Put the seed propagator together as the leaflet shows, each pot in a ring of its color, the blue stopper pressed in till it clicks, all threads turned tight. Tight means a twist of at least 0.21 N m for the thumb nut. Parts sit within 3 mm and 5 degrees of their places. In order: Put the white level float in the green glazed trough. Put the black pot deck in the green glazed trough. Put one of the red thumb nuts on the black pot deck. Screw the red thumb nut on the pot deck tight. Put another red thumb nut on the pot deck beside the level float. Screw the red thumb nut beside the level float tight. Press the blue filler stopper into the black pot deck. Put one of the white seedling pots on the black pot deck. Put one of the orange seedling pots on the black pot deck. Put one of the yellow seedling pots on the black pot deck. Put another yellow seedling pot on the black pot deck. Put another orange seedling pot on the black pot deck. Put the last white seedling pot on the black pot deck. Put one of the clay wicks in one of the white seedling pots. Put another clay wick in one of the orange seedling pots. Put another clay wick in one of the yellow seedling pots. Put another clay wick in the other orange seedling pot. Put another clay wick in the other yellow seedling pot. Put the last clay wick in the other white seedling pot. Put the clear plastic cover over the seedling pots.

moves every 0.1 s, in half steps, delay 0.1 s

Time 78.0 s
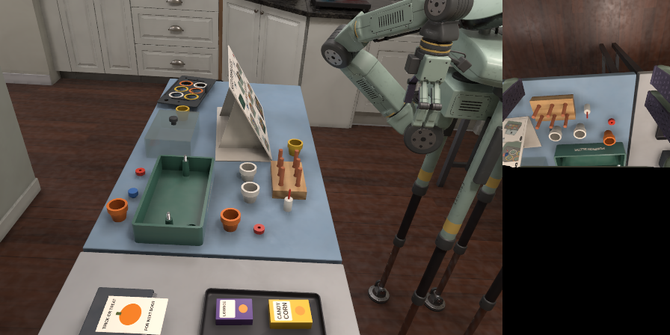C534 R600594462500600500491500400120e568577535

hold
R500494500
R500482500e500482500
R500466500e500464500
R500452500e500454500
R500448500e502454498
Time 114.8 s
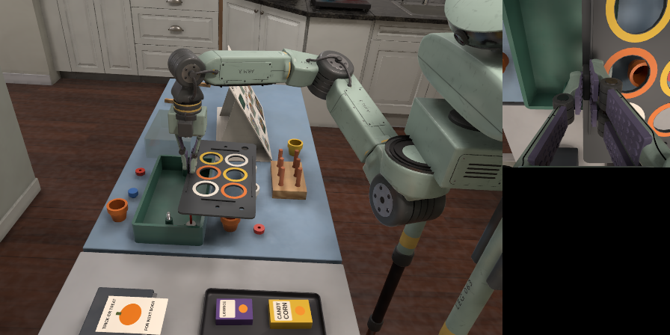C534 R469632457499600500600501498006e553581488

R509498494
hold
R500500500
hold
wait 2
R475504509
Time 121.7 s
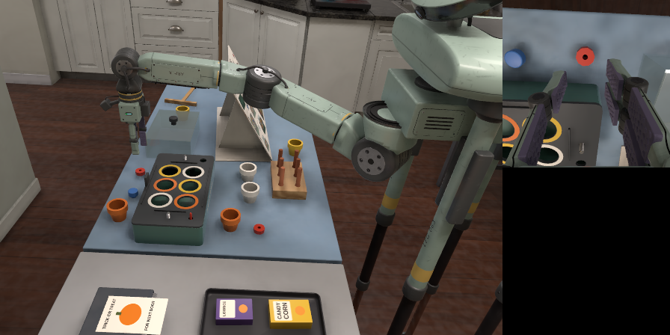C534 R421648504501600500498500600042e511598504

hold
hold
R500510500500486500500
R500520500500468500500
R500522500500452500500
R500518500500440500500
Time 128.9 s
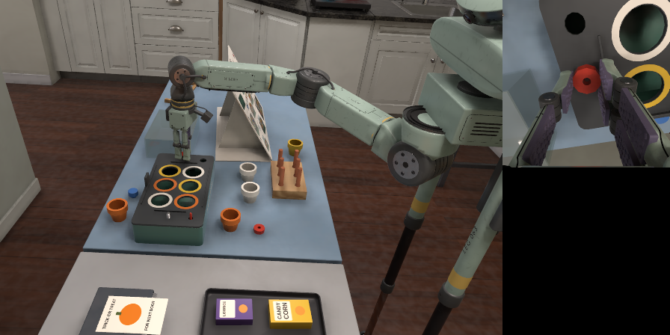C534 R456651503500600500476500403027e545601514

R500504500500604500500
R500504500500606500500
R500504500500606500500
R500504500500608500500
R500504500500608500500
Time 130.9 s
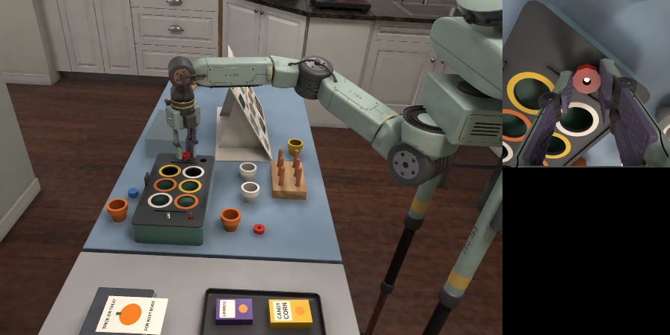C534 R456652503500600500586500552027e546593513

R498504500500606500500
R500504500500608500500
R500504502500610500500
R500504502500608500500e498496498
R500504500500606500500
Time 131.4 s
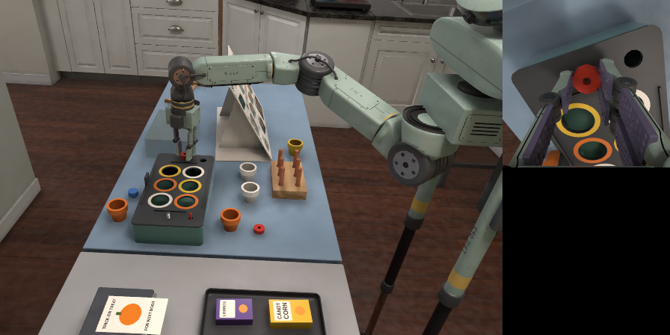C534 R456652503500600500590500456027e546590512

R500504500500602500500
R500504500500564500500
hold
R500504500500504500500
hold
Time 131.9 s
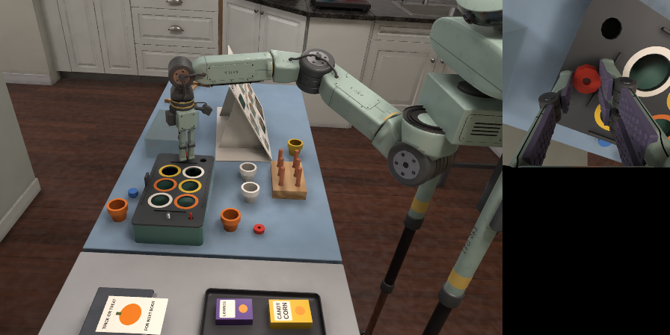C534 R456652503500600500543500410027e546588511

R500504500500500500510
R500504500500500500508
R500504500500492500500
R500500500500454500500
R500498500500414500500
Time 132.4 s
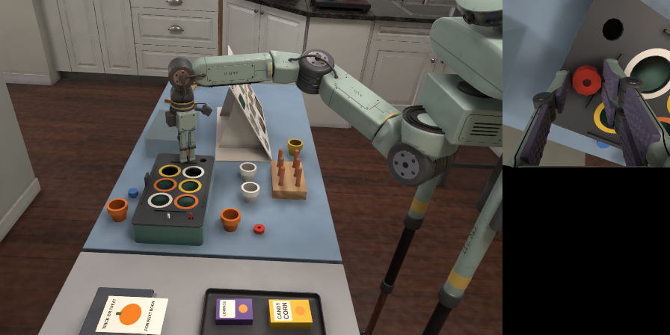C534 R456652503500600500549500413035e546588511

R500500500500398500500
R500500500500392500500
R500500500500394500500
R500500500500396500500
R500500500500394500500
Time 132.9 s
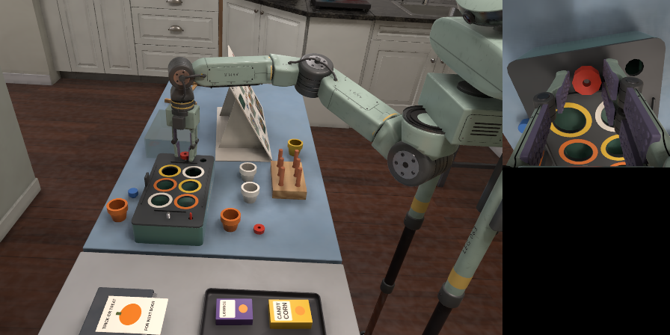C534 R456652503500600500600500490035e546592512

R500500502500392500500
R500500500500394500500
R500500500500394500500
R500500500500392500500
R500500500500392500500
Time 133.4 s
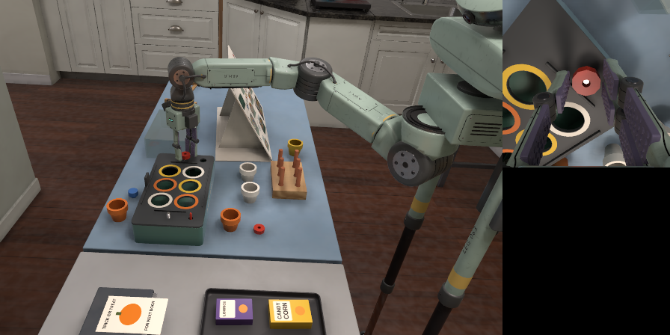C534 R456652503500600500561500579035e546595513

R500502500500392500500
R500502500500392500500
R500500500500392500500
R500500500500392500500
R500500500500394500500
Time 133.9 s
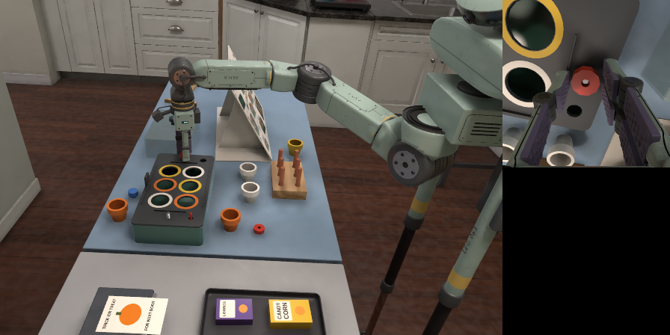C534 R456652503500600500455500589035e546598514

R500500500500396500500
R502500500500394500500
R502500500500392500500
R500500500500392500500
R500500498500392500500
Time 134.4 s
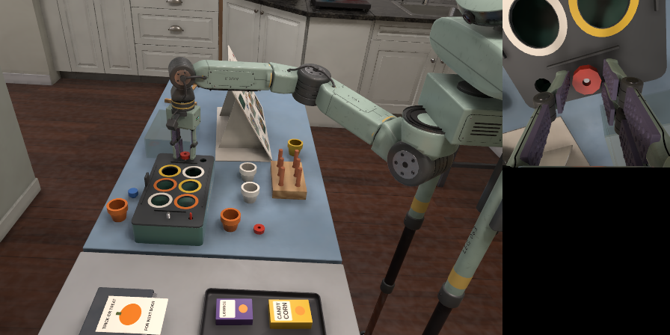C534 R457652503500600500401500512035e546599515

R500500498500392500500
R500500500500392500500
R500500502500394500500
R500500500500392500500
R500502500500392500500
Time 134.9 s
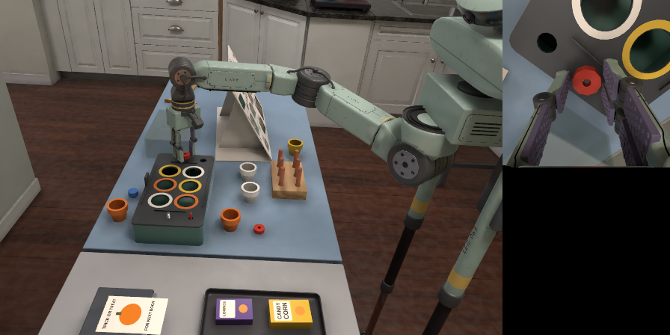C534 R457652503500600500430500429035e546601515

R500502500500400500485
R500500500500440500500
R500498500500488500500
R500500500502542500500
R500500500500586500500
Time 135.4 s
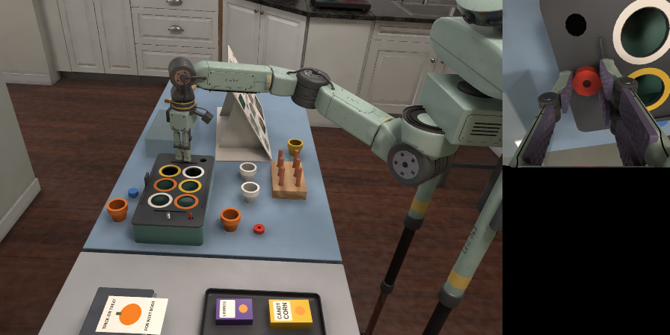C534 R457652503500600500474500404027e546602515

R500500500500604500500
R498500500500608500500
R498500500500608500504
R498500500500608500500
R498500500500610500500
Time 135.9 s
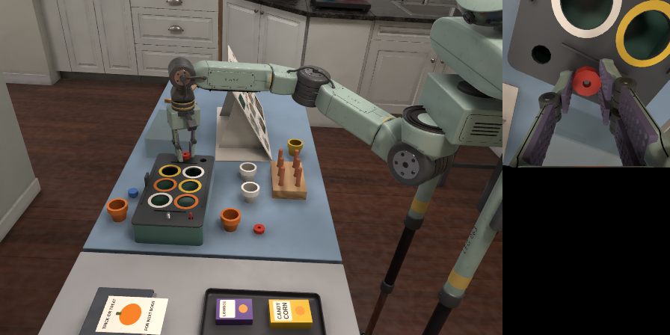C534 R457652503500600500403500477027e546600514

R500500502500608500500
R500500502500608500500
R500500502502610500500
R500500502502610500500
R500500502500608500500
